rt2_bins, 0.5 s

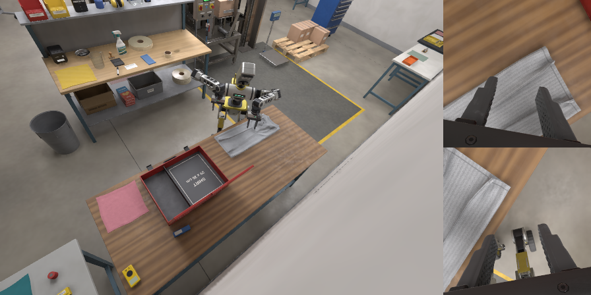R 398 -194 302, 14 0 -99, -3 -100 0, 51. L 554 102 321, 31 -1 -95, -3 -100 0, 48. Base. Camera 1694 -205 1512, -60 6 -80, -8 99 13

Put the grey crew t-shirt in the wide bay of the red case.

0 128 128 128 128 128 128 137 128 128 128 128 128 128 144 129 128 120
